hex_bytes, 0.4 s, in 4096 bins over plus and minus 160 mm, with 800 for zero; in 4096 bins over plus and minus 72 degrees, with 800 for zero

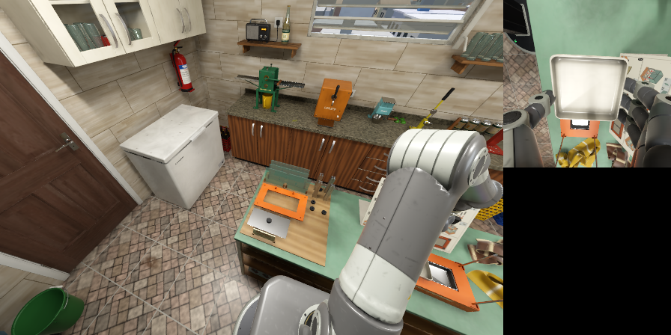R 643 675 295, 0 100 0, 40 0 92, 106, tips 0 -65 176, 30 64 178, 0 64 178, -30 64 178. Base. Camera 934, 0 72 70, 100 0 0

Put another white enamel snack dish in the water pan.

3797AB7B080A802815673800800800800800800800800800800800800800800800
